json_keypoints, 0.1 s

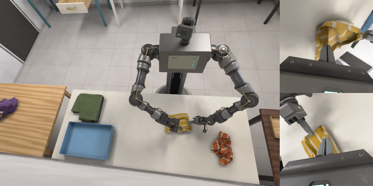R 547 23 908, 1 56 -83, 97 -19 -11, 2. L 472 105 836, -1 -74 -67, 7 -67 74, 2. Base. Camera 859 -123 2270, -41 -16 -90, -11 99 -12
{"right": {"points": [544.7, -44.0, 1007.5, 535.7, 25.2, 909.3, 557.3, 20.9, 906.8]}, "left": {"points": [474.2, 193.9, 916.6, 473.2, 97.5, 844.4, 471.6, 112.1, 828.2]}, "base": [0.0, 0.0, 0.000]}

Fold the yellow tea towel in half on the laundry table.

{"right": {"points": [544.8, -43.8, 1007.7, 535.3, 25.3, 909.3, 557.9, 20.8, 906.7]}, "left": {"points": [475.3, 193.0, 917.5, 473.8, 92.5, 849.6, 471.5, 115.2, 824.5]}, "base": [0.2, 0.0, 0.000]}
